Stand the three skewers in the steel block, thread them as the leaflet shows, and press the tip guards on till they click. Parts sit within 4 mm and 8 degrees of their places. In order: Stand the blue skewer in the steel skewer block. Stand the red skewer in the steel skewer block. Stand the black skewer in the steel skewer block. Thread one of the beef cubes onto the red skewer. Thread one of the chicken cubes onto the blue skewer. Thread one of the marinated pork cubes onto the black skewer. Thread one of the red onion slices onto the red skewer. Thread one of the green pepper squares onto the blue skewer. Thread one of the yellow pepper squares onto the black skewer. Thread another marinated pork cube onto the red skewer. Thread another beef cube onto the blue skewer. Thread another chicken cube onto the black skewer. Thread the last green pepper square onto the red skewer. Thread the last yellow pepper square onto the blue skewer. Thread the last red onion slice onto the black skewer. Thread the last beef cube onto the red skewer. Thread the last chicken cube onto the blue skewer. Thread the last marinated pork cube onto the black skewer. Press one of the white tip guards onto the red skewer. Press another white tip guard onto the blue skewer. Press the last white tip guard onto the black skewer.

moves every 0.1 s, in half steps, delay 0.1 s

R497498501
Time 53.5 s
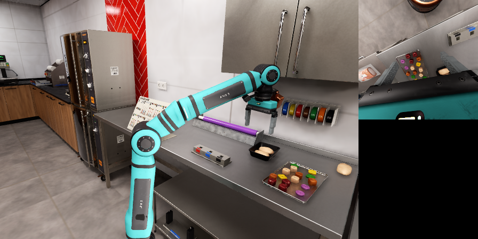C518 R587577452500600500445500584110

R490498505501498498500
R476500511502496497500
R450504525505492492500
R417506541509486487500
R385512559512482482500
R358514575516476477500
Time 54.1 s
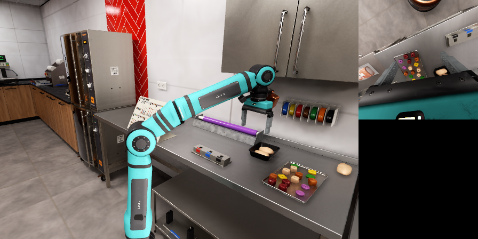C518 R582578455503600502443500582110

R341516584521474476500
R333516589523472475500
R330518590525472477500
R330518591526472475460
R329518592527472477460
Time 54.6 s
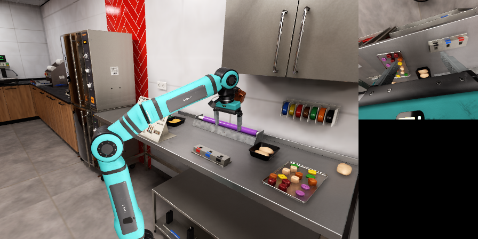C518 R552581472517597516429501570110

R327518591528470478460
R332516587528472481460
R341514581527472483464
R352512576526474486500
R367512569525476488500
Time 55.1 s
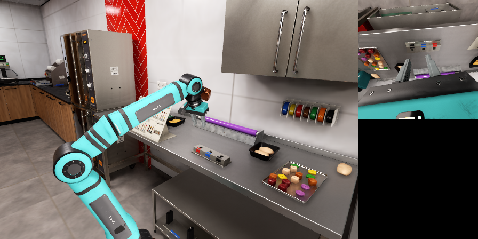C518 R524584487526591533419501558034

R377510564522480491500
R386510560520480490500
R393508558520482491500
R398508555519482492500
R402508552519484495500
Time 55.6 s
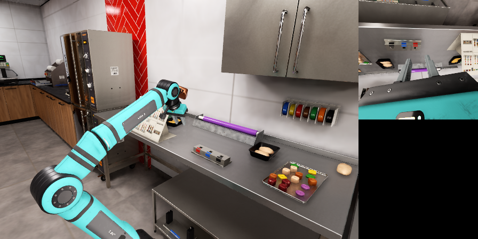C518 R499587500527582550411502546034

R405508550517484496500
R407506551518484496500
R408506550517484495500
R407506549517484495500
R408506551518482496500
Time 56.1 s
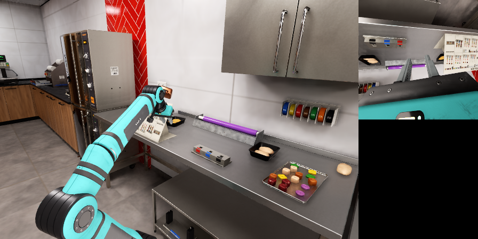C518 R483588508525576560408501538034

R405508551518482496500
R404506552518482497500
R401508551518484495500
R397508555520484495500
R392508556520482496500
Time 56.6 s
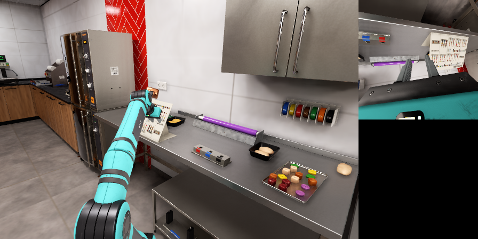C518 R465590518521567571404501528034

R387508560522480496500
R377508564522478497500
R364510570524478498500
R351512576527476497500
R334514583529474498500
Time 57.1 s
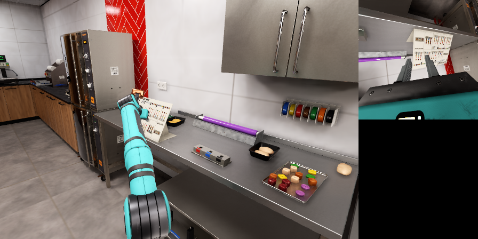C518 R444592529514556582401501516034

R326512587531472497500
R328512583531472499500
R342512574529474499500
R374508558523478501500
R410506541516484501500
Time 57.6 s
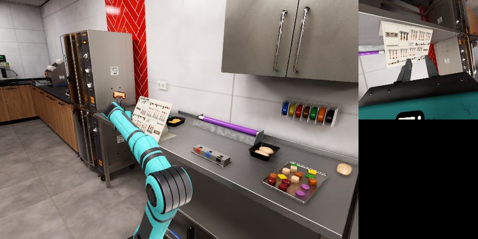C518 R414594543501539592400501501034

R446502524
hold
hold
hold
R496500498500498500500
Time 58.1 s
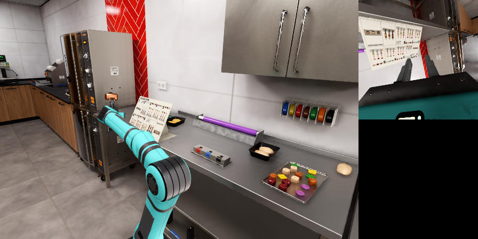C518 R406595548496534594400500495034

hold
hold
R498498499
hold
hold
B500503500
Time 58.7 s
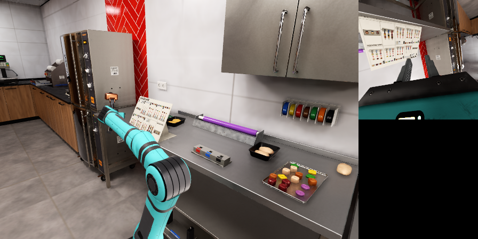C518 R406595547495535594400500494034

B499507500
B498512500
B498517500
B498522500
B497528500
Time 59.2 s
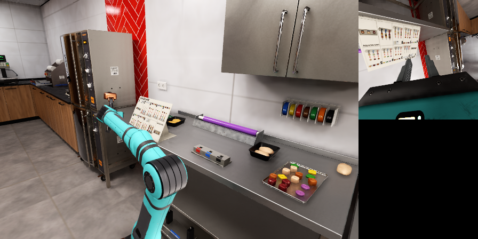C518 R402595552495534594400500494034

B496532500
B496537500
B495541500
B495546500
B494550500
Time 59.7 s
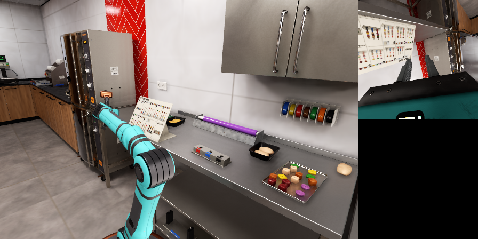C518 R391595565495535594400500494034

B494554500
B493558500
B493561500
B493565500
B493568501
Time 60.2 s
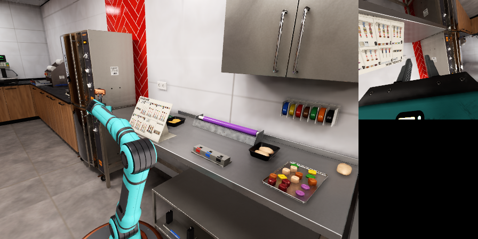C518 R371595589495534594400500494034

B492571501
B491573500
B491575500
B491577500
B491579500
